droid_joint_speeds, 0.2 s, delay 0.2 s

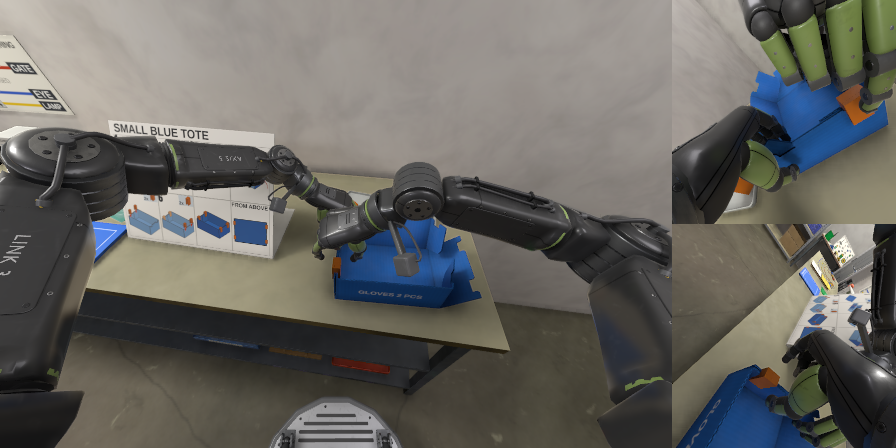R joints 77 37 -74 120 80 -61 -10, 396 -4 122, 20 3 -98, 4 100 4, 34, tips 15 13 124, 15 81 126, 7 43 73, -10 41 62, -22 39 57. L joints 101 20 -121 75 -22 45 103, 506 -13 75, -3 -17 -99, 10 98 -17, 31, tips 15 -23 124, 21 -69 125, 3 -69 125, -13 -69 121, -28 -71 110. Torso joints 370. Base. Head 0 46. Camera 104 0 520, 69 0 -72, 0 -100 0

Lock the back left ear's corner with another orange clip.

[-0.01, 0.57, 0.24, 0.24, 0.43, -0.09, -0.33, 0.65, 0.000, 0.000, 0.000, 0.000, 0.000, 0.000, 0.000, 0.000, 0.000, 0.000, 0.000, 0.007, 0.000, 0.000, 0.000, 0.26, 0.05, 0.04, 0.03, 0.04, 0.19, 0.15, 0.68, 0.000, 0.000, 0.000, 0.000, 0.000, 0.000, 0.000, 0.000, 0.000, 0.000, 0.000, 0.000, 0.000, 0.000, 0.000, 0.000, 0.000, 0.000, 0.00, 0.00, 0.00]
